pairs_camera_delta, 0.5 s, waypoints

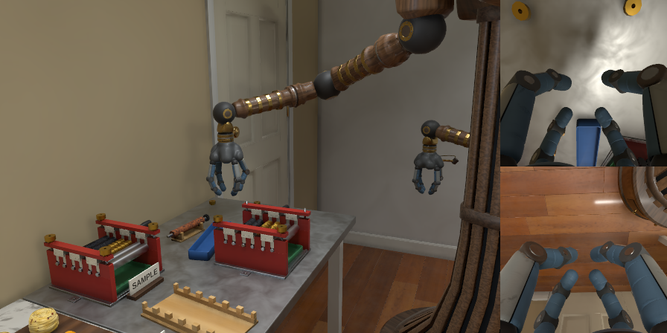R 820 106 1959, 4 97 24, -96 10 -25, 31, tips 0 -25 178, 26 0 179, 0 26 178, -26 0 179. L -82 83 1575, 4 97 22, 84 -15 52, 67, tips 0 48 179, 37 0 179, 0 -39 179, -39 0 180. Base. Camera 1309, -3 -97 -23

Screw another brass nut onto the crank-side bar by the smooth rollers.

R: position x=+0 y=+0 z=+0 thumb thumb_x=+0 thumb_y=+0 thumb_z=+0 index index_x=+0 index_y=+0 index_z=+0 middle middle_x=+0 middle_y=+0 middle_z=+0 ring ring_x=+0 ring_y=+0 ring_z=+0 | L: position x=-46 y=+12 z=+90 rotation rx=+0.7 ry=+8.6 rz=+2.5 grip=-30 thumb thumb_x=+0 thumb_y=-15 thumb_z=-1 index index_x=-11 index_y=+0 index_z=-3 middle middle_x=+0 middle_y=+13 middle_z=-3 ring ring_x=+13 ring_y=+0 ring_z=-3 | base forward=+0 left=+0 turn_left=+0.0
